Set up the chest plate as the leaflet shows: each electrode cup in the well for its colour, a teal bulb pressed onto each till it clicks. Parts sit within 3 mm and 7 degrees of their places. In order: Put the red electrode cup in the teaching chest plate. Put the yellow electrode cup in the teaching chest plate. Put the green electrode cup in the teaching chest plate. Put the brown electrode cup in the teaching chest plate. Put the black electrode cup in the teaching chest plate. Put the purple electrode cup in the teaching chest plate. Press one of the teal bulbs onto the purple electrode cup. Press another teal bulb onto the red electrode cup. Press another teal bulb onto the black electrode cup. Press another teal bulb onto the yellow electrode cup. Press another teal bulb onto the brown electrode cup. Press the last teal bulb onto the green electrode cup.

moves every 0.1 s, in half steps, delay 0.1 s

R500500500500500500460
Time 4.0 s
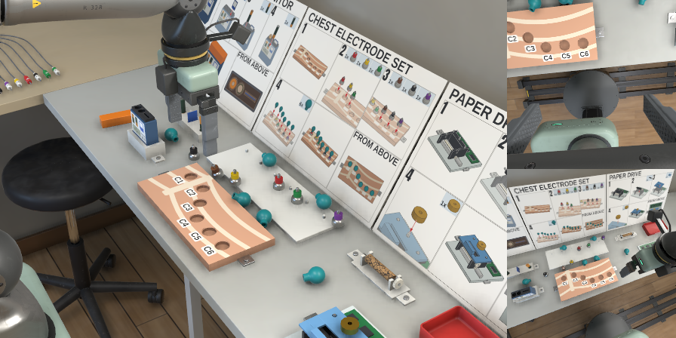C533 R473652506500600500551500414110e391589468

R505502509500500500460
R512508523500500500460
R526526543500500500462
R538546561
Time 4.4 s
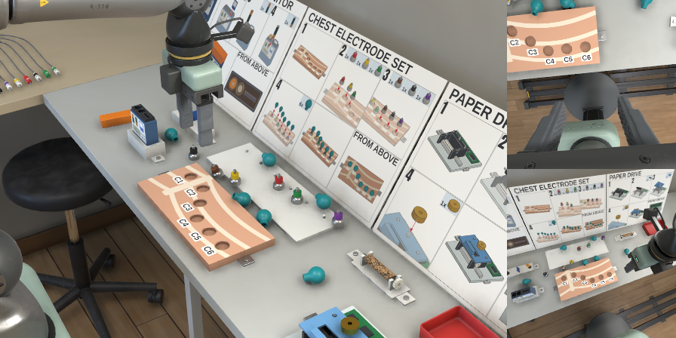C533 R475653509500600500551500414041e393589469

R546562575
R548570579
R549574581
R549574581
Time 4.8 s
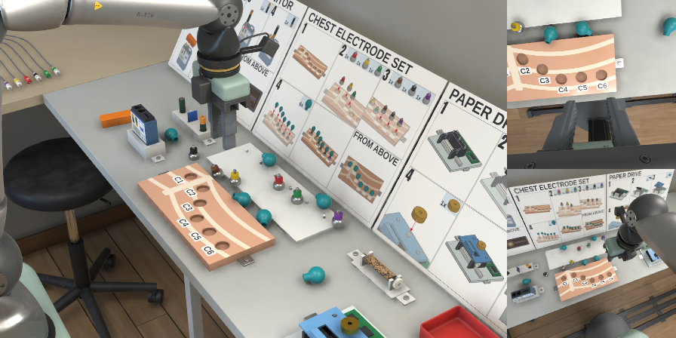C533 R485667526500600500551500414032e408591478

R549572581
R548572579
R548574579
R549574581
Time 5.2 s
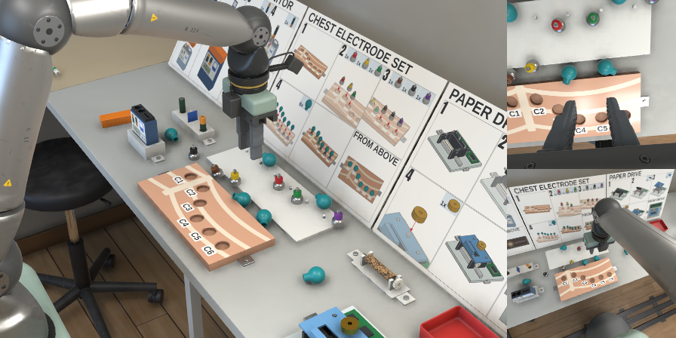C533 R496684543500600500551500414032e425597490

R547574577
R545574574
R536562558
R522544536
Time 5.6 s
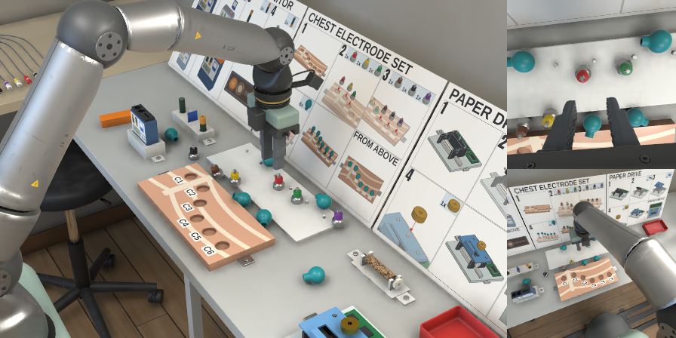C533 R506700560499600500551500414032e440608504

R511524517
hold
hold
hold
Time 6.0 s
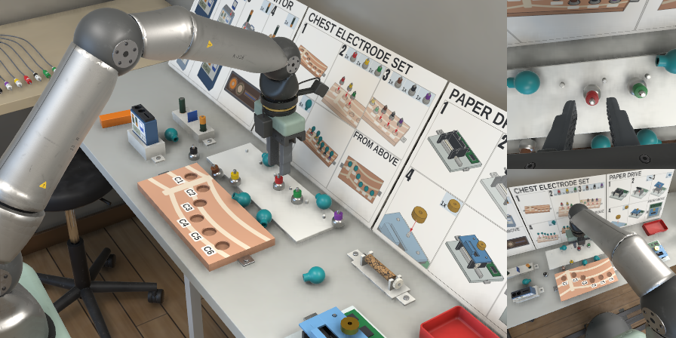C533 R508705563500600500551500414032e445613508

R500500500
R500504500
R500520500
R499534498
R499532498
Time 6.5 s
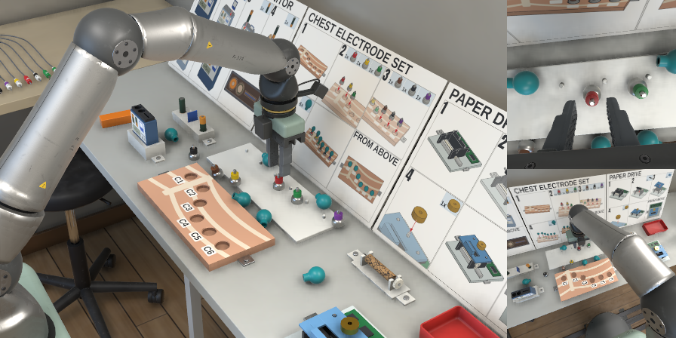C533 R508707563500600500551500414032e445613508

R499524498
R500514500
hold
hold
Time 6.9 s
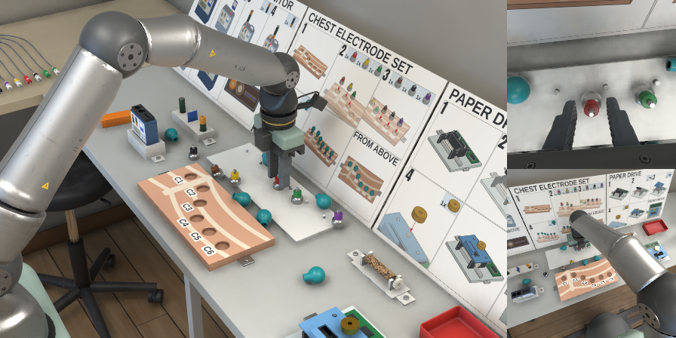C533 R508712563500600500551500414032e446615509

R500500500500500500468
hold
hold
hold
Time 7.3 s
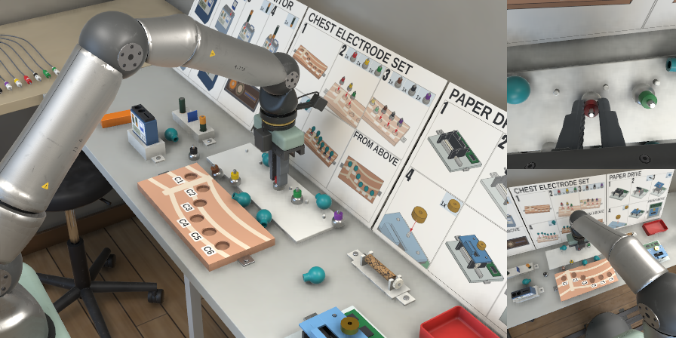C533 R508712563500600500551500414015e446615509

R498496501
R494478501
R480462504
R439458513
R401462520
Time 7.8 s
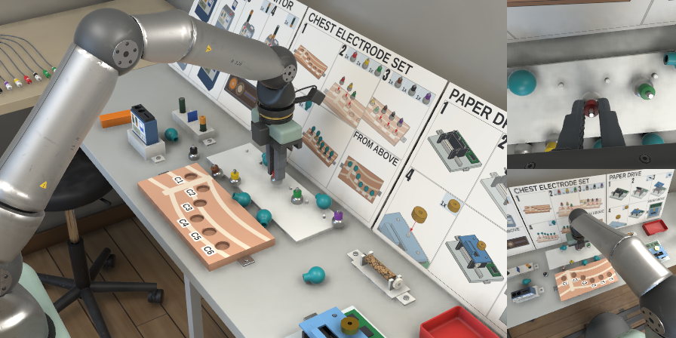C533 R506708564500600500551500414015e444613508

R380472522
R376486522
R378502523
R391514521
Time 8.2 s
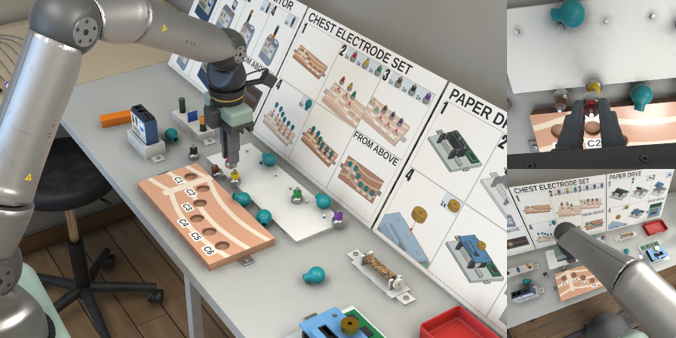C533 R481702569501600500551500414015e429603505

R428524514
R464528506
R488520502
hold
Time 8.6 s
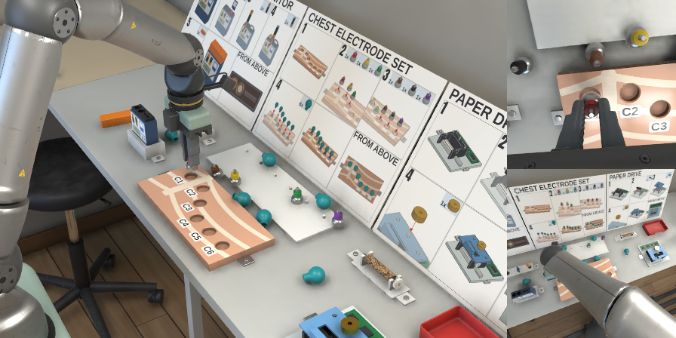C533 R464707572500600500551500414015e423601506

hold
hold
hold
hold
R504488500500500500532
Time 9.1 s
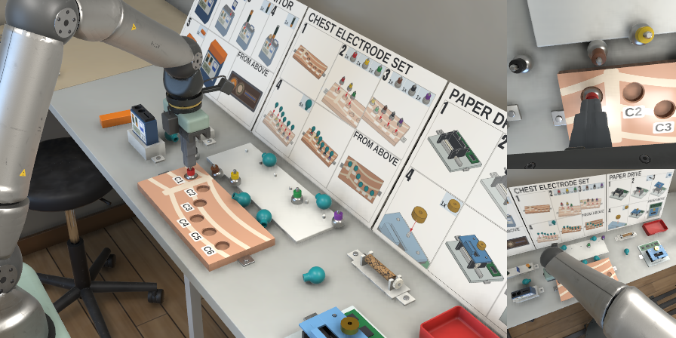C533 R464707572500600500551500414000e423601506

R514478497
R545482491
R576492486
R589502483
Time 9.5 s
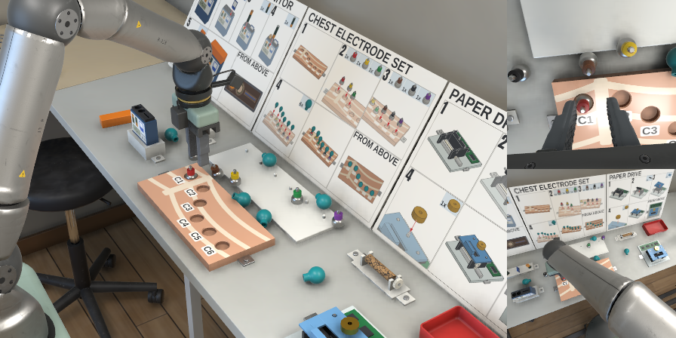C533 R471704571500600500551500414032e424601505

R584508484
R560514490
R533516493
R514510497
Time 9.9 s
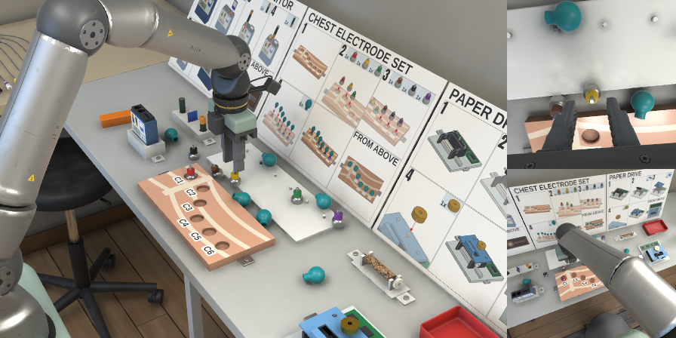C533 R486706567500600500551500414032e433606507

hold
hold
hold
R495512503
R489524504
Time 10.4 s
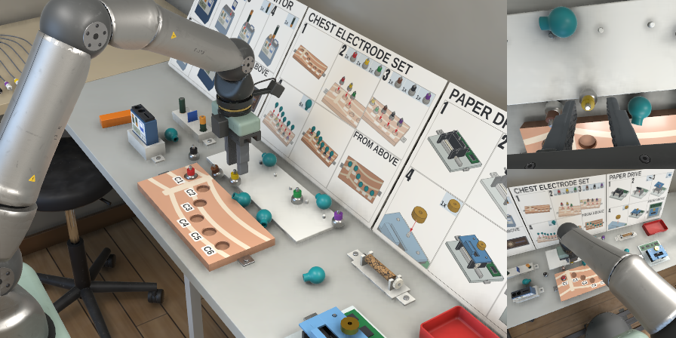C533 R488707567500600500551500414032e434606507

R492526502
R496520500
R500512500
R500504500
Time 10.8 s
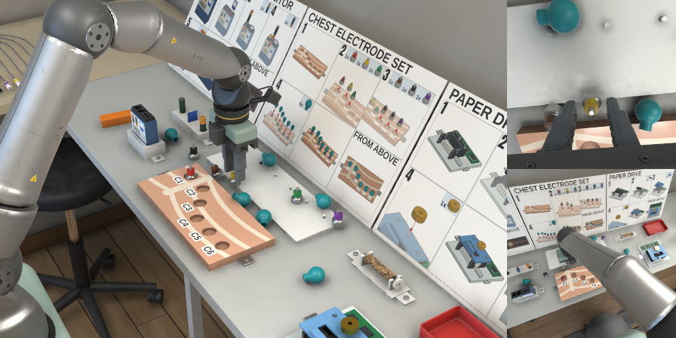C533 R486712568500600500551500414032e435607509

hold
hold
R500500500500500500468
hold
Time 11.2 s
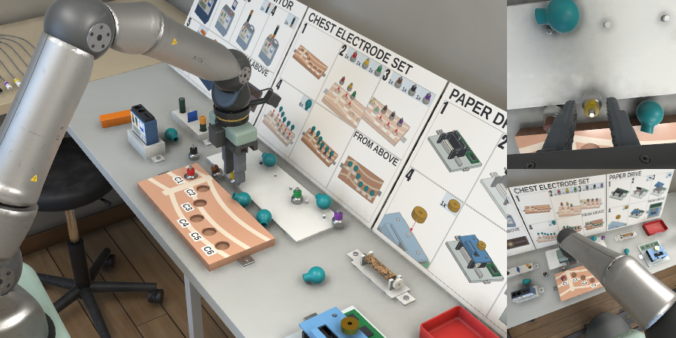C533 R486712568500600500551500414030e435608509

hold
hold
R497492499
R489476497
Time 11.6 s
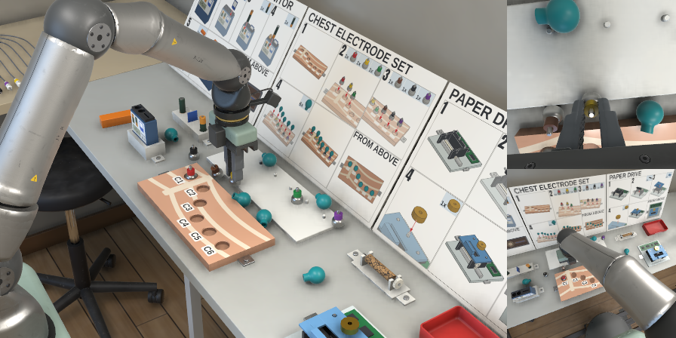C533 R486712568500600500551500414014e435608509

R465468485
R433470468
R429482466
R450500475
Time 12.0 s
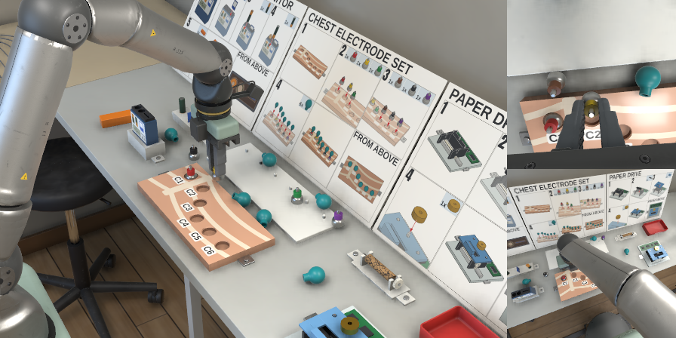C533 R476706563501600500551500414014e428602504

R474512489
hold
hold
hold
